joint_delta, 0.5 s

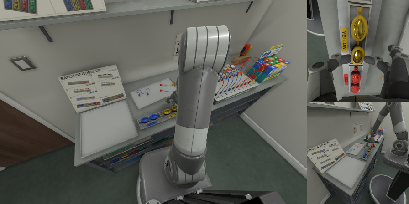R joints 7 21 -17 126 8 36 -56, 470 -155 879, 7 1 -100, 98 17 7, 33, tips 0 -30 158, 30 95 177, 0 27 160, -30 95 176. Torso joints 729. Base. Camera 14 139 1592, 61 -15 -78, -24 -97 0

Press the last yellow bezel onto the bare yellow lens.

R517514517502511483467485t500511496i500500499m500484493r500500500 B500500500
